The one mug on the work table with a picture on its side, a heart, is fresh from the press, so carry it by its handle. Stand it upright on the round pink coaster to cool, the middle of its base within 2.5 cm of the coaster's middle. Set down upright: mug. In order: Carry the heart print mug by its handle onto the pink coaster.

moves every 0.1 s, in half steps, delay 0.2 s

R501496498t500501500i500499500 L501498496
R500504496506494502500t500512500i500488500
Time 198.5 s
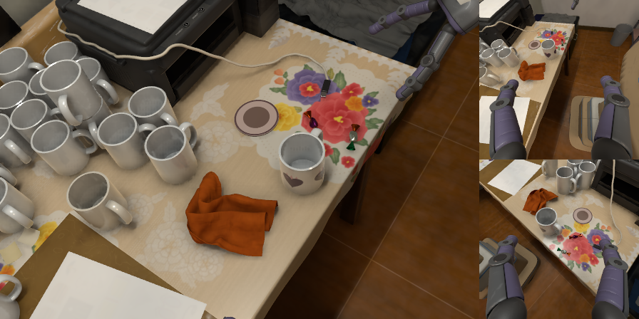C557 R541624372427568489489505599126t500426646i500574647e639577347 L501607265518559579596508472126t500575646i500426647e452578173

R497514490517486505500
R495524485529478509500t500511499i500489499
R495532481536470512500t500507499i500490499
R493536480540466514500t500506500i500489500
R493538480542466513500t500505500i500488500
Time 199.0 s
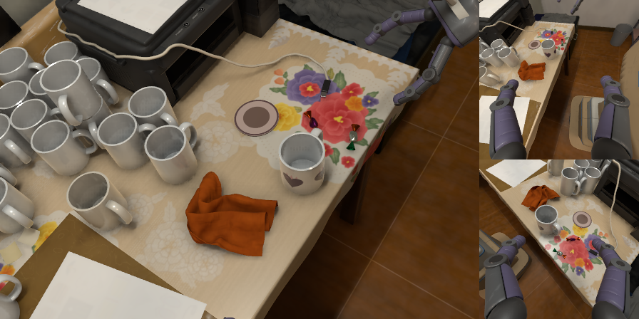C557 R540629370426566490478490597105t500439646i500560647e640577346 L501607265518559579596508472126t500575646i500426647e452578173

R492538482544466513500t500506500i500488500
R492538482544468513500t500507500i500488500
R492538482544468513500t500508500i500488500
R490540481545468511500t500508500i500488500
R490538483545468511500t500508500i500488500
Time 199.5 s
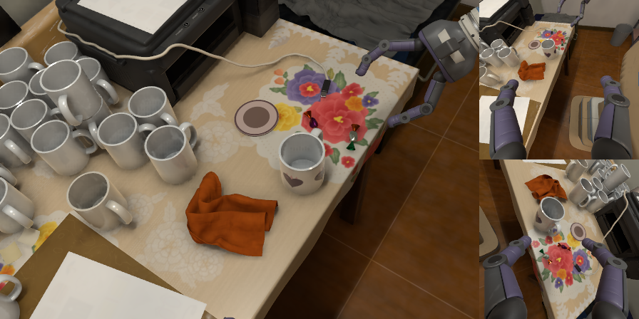C557 R538639366421561491454452575077t500449646i500543647e641579345 L501607265518559579596508472126t500575646i500426647e452578173

R489540485547470512500t500508500i500488500
R488540487547470512500t500508500i500488500
R487538489545470511500t500511500i500488500
R487538490548472510500t500512500i500490500e481520520
R484538491548472510500t500512500i500495500e480522522
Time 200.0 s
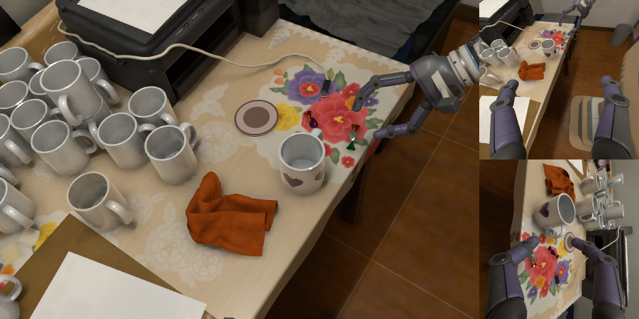C557 R534651362417555492445423533047t500461646i500525647e638582348 L501607265518559579596508472126t500575646i500426647e452578173

R483540493549472511500t500512500i500496500
R484538498548474510500t500509500i500499500 L501498498
R480536501548474510500t500507498i500486496
R478536502549474511500t500505500i500499500e442510544
R479532504548476510500t500508498i500489496e435506545
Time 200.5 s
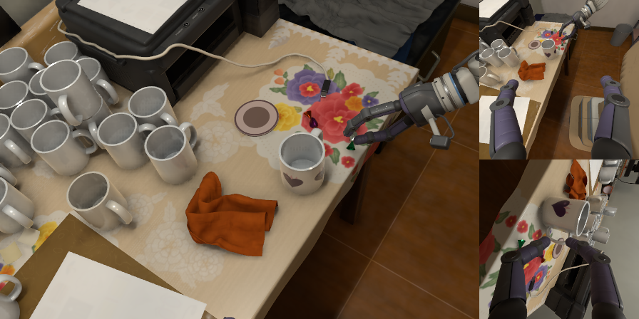C557 R530662361414550493451414484022t500479646i500517647e632587354 L501607265518559579596508472126t500575646i500426647e452578173

R481528505544480509500t500514495i500483492e440510537
R483522504536484508500t500499501i500505502
R488514504526488506500i500511504
R493508501516492504500
hold
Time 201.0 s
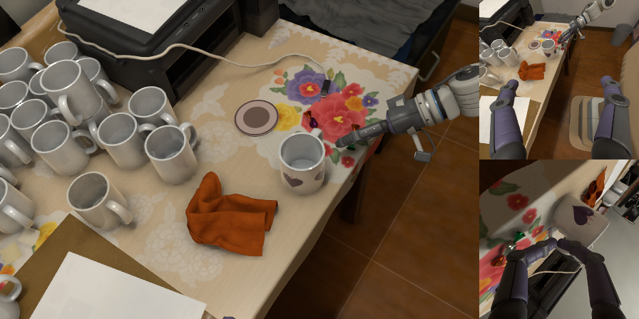C557 R524670363411545494465424445003t500487644i500507644e618590364 L501607265518559579596508472126t500575646i500426647e452578173

hold
hold
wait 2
R501492496
hold
hold
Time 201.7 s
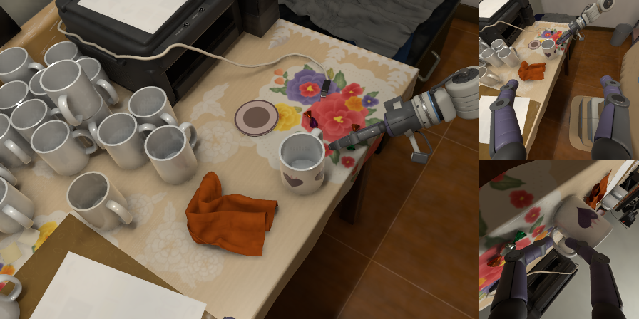C557 R523671364411545494467427441018t500483646i500517647e615591365 L501607265518559579596508472126t500575646i500426647e452578173

hold
R490502504
R480506512
R474508516503502499500
R474506516
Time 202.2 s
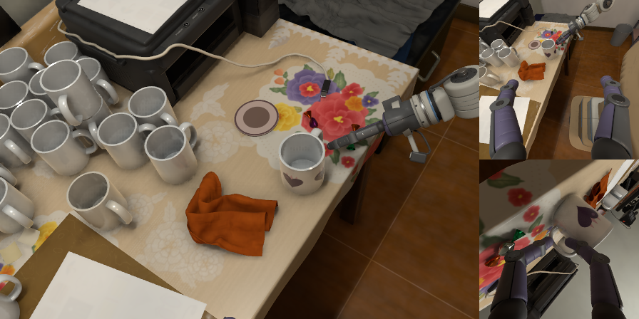C557 R522671364411544494467426441018t500483646i500517647e615591365 L501607265518559579596508472126t500575646i500426647e452578173

R478502513
R482500508
R488498504
R495498502
hold
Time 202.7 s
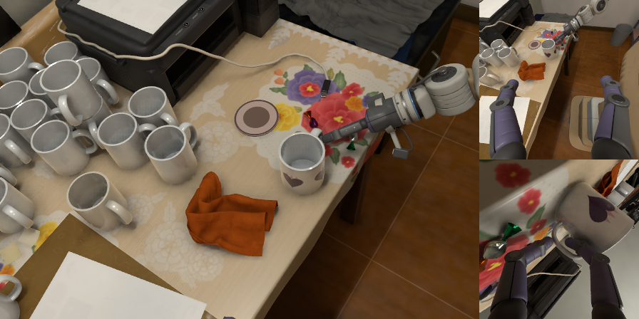C557 R516673368411545495466427440018t500483646i500517647e609594367 L501607265518559579596508472126t500575646i500426647e452578173

R501496498
Rt500505500i500495500
hold
Rt500506500i500495500
Rt500501500i500494500
Ri500493499
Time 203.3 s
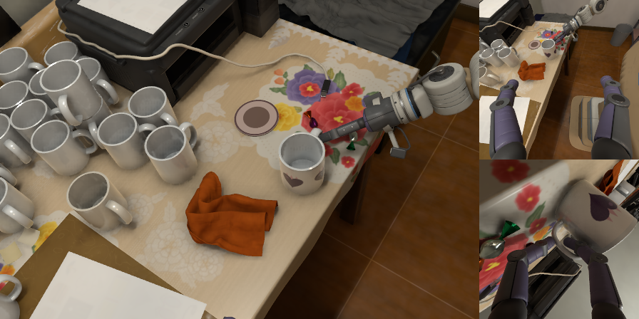C557 R516673369411545495466427440012t500486647i500514647e609594367 L501607265518559579596508472126t500575646i500426647e452578173

Ri500493499
R501498498t500505498i500494497
Rt500511496i500488494
Rt500515494i500481491
R501496498t500513495i500482492
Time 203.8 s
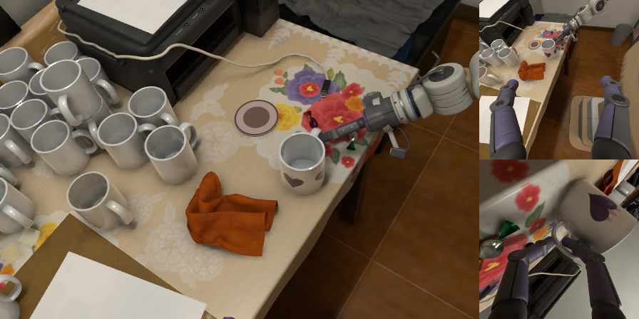C557 R516673368411545496466427440009t500486646i500512648e609594367 L501607265518559579596508472126t500575646i500426647e452578173

Rt500513494i500480490
Rt500513494i500479490
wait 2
R501490498495500502500
R501484498491500505500
R501476498491500505500
R501470498493500506500
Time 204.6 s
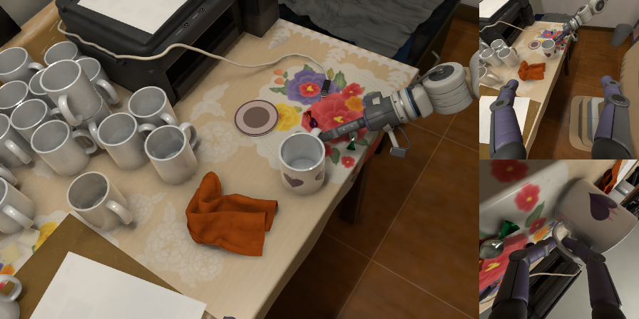C557 R516672369411544495467426442007t500488646i500512647e609594367 L501607265518559579596508472126t500575646i500426647e452578173

R501470496
R501472496
R501482498497500501500
R501490498
hold
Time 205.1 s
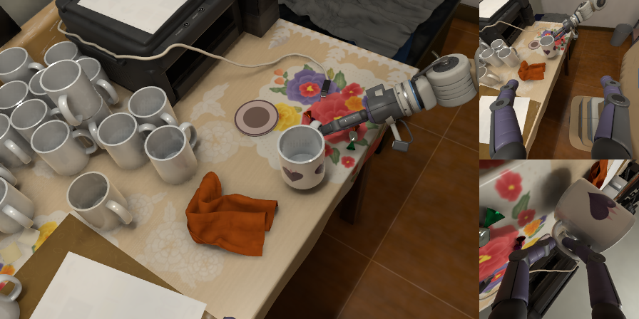C557 R516666369409542493469423444007t500488646i500512647e612592366 L501607265518559579596508472126t500575646i500426647e452578173

hold
R497492507499502502500
R490488520499504502500
R480486535499508502500
R473486545497512501500
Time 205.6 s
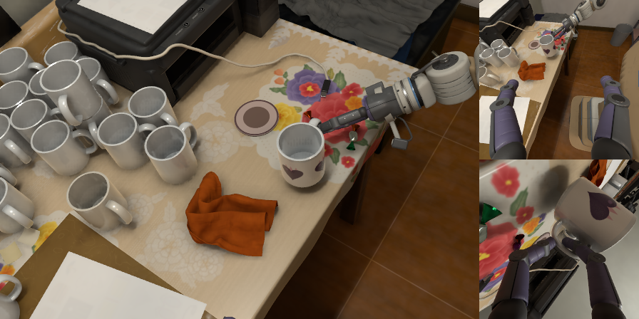C557 R515666369409542493469423445007t500488646i500512647e613592366 L501607265518559579596508472126t500575646i500426647e452578173

R468486558497516501500
R465488566499516502500
R463492567500518500500
R463498567500518500500
R467502562499516502500
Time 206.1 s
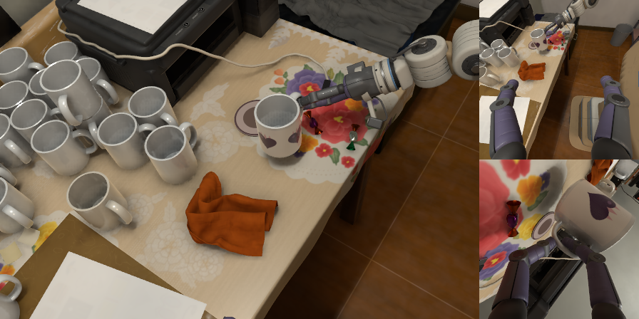C557 R507664385409541504463422450007t500488646i500512647e607593368 L501607265518559579596508472126t500575646i500426647e452578173

R472506555499514502500
R476510544499514502500
R482516534500512500500
R490518520
R496516509
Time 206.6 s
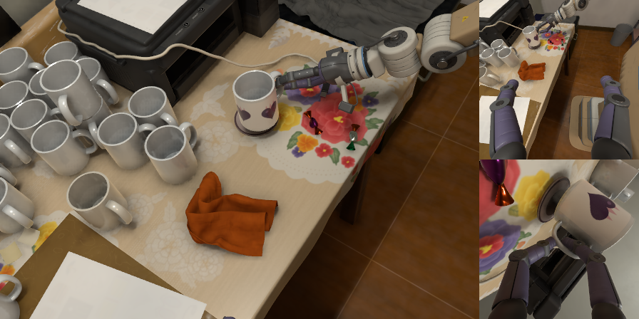C557 R499667401410541516456422456007t500488646i500512647e597597370 L501607265518559579596508472126t500575646i500426647e452578173

R499514502502502501500
R501508498
R501504496504502500500
R501500498505500498500
hold
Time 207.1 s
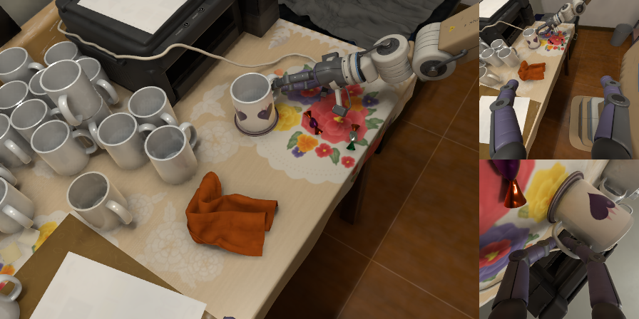C557 R497672403411541519455423455007t500489646i500512647e592601370 L501607265518559579596508472126t500575646i500426647e452578173

hold
hold
R501498496502500501500t500506497i500488495
Rt500499500i500499500
Rt500498500i500502500
Rt500496500i500504500
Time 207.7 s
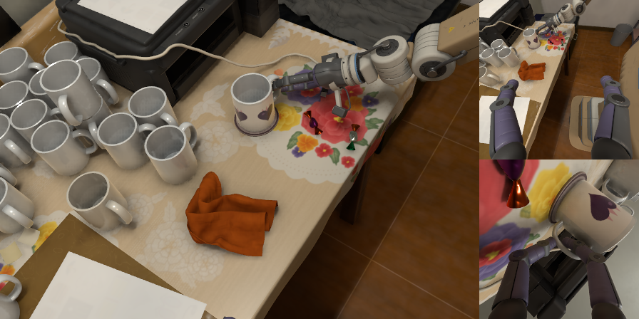C557 R497672403411542520454424453007t500489646i500512647e592601370 L501607265518559579596508472126t500575646i500426647e452578173

Rt500496500i500504499
hold
Rt500499500
hold
R504494495
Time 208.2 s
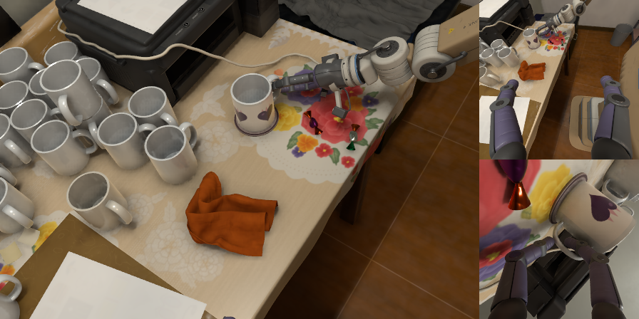C557 R497672403411541520454425453017t500483646i500517647e592601370 L501607265518559579596508472126t500575646i500426647e452578173

R511492487i500499500
R521488480
R528482472
R539472468t500488500i500511499
R549462464t500485500i500514499
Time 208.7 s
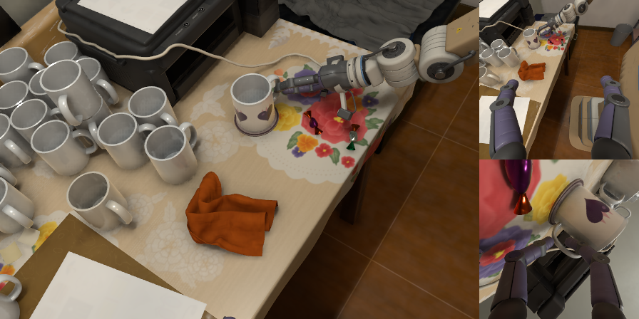C557 R500671400411542520454425453017t500483646i500517647e595600370 L501607265518559579596508472126t500575646i500426647e452578173

R555452464t500488500i500512500
R556448468
R553448474
R547450480
R538454485
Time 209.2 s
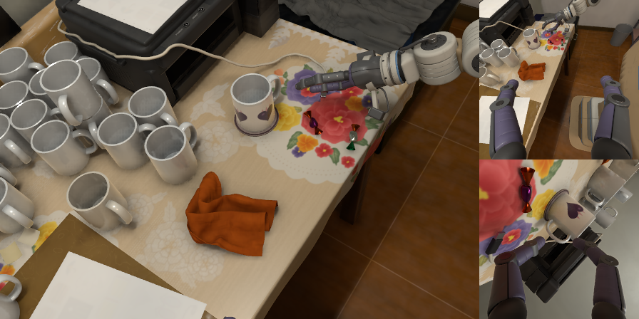C557 R513661392411542520454425453044t500469646i500530647e611592367 L501607265518559579596508472126t500575646i500426647e452578173

R528464490
R518476492
hold
hold
hold
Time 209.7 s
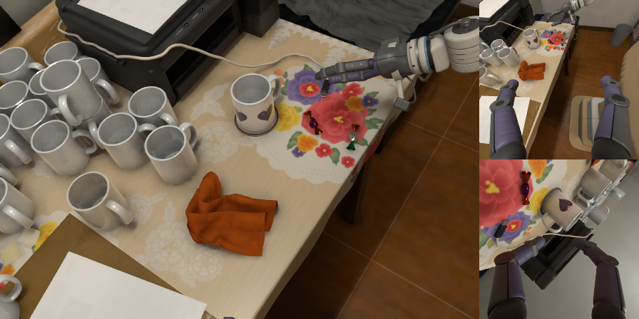C557 R521652389411542520454425453044t500469646i500530647e623586361 L501607265518559579596508472126t500575646i500426647e452578173

R501496498
hold
hold
hold
hold
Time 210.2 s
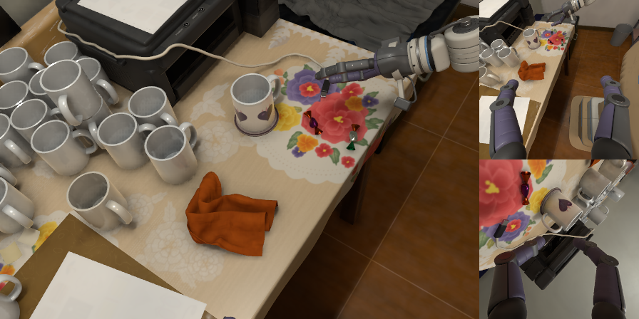C557 R521652390411541520454424453044t500469646i500530647e623585361 L501607265518559579596508472126t500575646i500426647e452578173

hold
hold
hold
hold
hold
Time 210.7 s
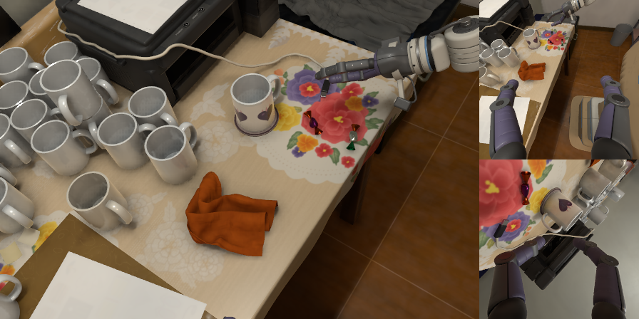C557 R521652390411541520454424453044t500469646i500530647e623585361 L501607265518559579596508472126t500575646i500426647e452578173

done
